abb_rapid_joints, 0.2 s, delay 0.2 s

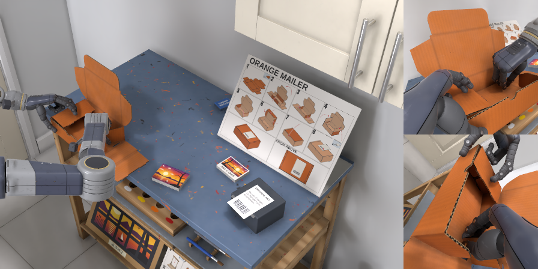R joints 34 78 -103 78 84 -30 -40, 593 -70 801, 41 -7 -91, 23 97 2, 0, tips 16 37 125, 23 52 126, 6 49 123, -10 43 56, -22 42 51. L joints 33 15 -31 93 61 -56 -24, 540 81 838, 21 -63 -75, -85 26 -46, 75, tips 16 -1 124, 23 -91 125, 7 -91 125, -10 -41 64, -21 -39 58. Torso joints 507. Base. Camera -202 -1172 2039, 56 48 -68, 65 -76 0
T_ROB_R: MoveAbsJ [34.4,77.8,-103.4,78.1,83.7,-30.3,-40.3], vmax, fine, tool0;
T_ROB_R: g_MoveTo 0.0;
T_ROB_R: Set_thumb [16.5,37.3,125.5];
T_ROB_R: Set_index [23.0,52.2,125.6];
T_ROB_R: Set_middle [5.7,49.0,123.2];
T_ROB_R: Set_ring [-10.0,42.6,55.8];
T_ROB_R: Set_little [-21.9,41.6,50.6];
T_ROB_L: MoveAbsJ [32.9,14.9,-31.1,93.0,61.3,-55.9,-24.4], vmax, fine, tool0;
T_ROB_L: g_MoveTo 74.8;
T_ROB_L: Set_thumb [15.8,-1.5,124.2];
T_ROB_L: Set_index [23.4,-91.5,125.3];
T_ROB_L: Set_middle [7.1,-91.1,125.2];
T_ROB_L: Set_ring [-9.9,-40.7,64.1];
T_ROB_L: Set_little [-21.5,-39.4,57.9];
Set_torso [507.0];
Set_base [0.0,0.0,0.0];

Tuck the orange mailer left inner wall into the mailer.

T_ROB_R: MoveAbsJ [33.8,76.8,-104.0,76.4,84.0,-30.3,-41.7], vmax, fine, tool0;
T_ROB_R: Set_thumb [16.0,56.4,118.7];
T_ROB_R: Set_index [21.5,44.1,122.5];
T_ROB_R: Set_middle [6.2,47.5,122.7];
T_ROB_R: Set_ring [-10.5,42.1,56.4];
T_ROB_R: Set_little [-21.1,40.8,51.2];
T_ROB_L: MoveAbsJ [29.9,24.0,-34.2,96.4,45.8,-69.0,-9.2], vmax, fine, tool0;
T_ROB_L: g_MoveTo 79.6;
T_ROB_L: Set_thumb [14.8,0.5,124.2];
T_ROB_L: Set_index [23.5,-94.7,125.3];
T_ROB_L: Set_middle [6.1,-94.1,125.2];
T_ROB_L: Set_ring [-9.9,-40.7,66.1];
T_ROB_L: Set_little [-21.5,-39.4,58.9];
Set_torso [506.2];
Set_base [0.1,0.0,0.0];
